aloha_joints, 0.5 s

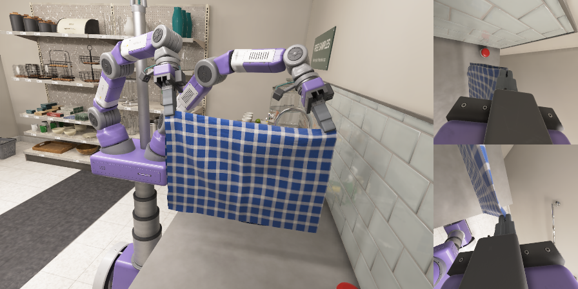R joints -64 52 2 47 -30 75 -24, 379 315 438, 46 24 -86, 89 -6 46, 3. L joints 34 21 -44 52 39 58 10, 360 736 437, 58 41 -70, 80 -14 58, 2. Torso joints 335. Camera 990 581 584, -92 -19 -34, -22 97 5
[0.600, 0.366, -0.762, 0.903, 0.678, 1.012, 0.177, 0.03, -1.114, 0.914, 0.042, 0.814, -0.516, 1.307, -0.411, 0.03, 0.335]

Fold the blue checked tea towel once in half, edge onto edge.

[0.601, 0.396, -0.752, 0.871, 0.671, 1.007, 0.205, 0.01, -1.099, 0.934, 0.044, 0.788, -0.514, 1.308, -0.427, 0.01, 0.335]
